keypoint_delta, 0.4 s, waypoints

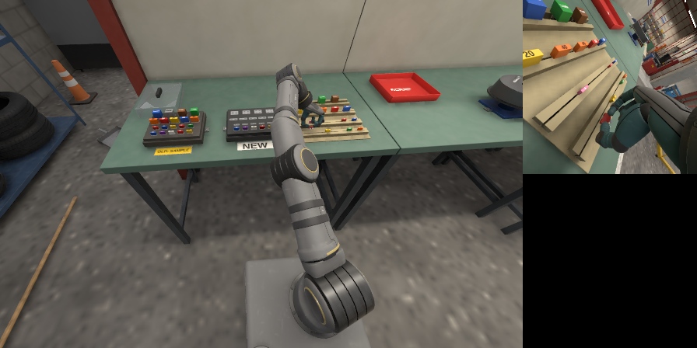R 189 469 592, 1 99 -12, 100 0 9, 8, tips 15 24 91, 16 51 92, 6 38 53. Base. Camera 505, 0 78 62, 100 0 0

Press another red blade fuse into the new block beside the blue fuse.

R501500482504502539489502538t501508496i501492496m500500500
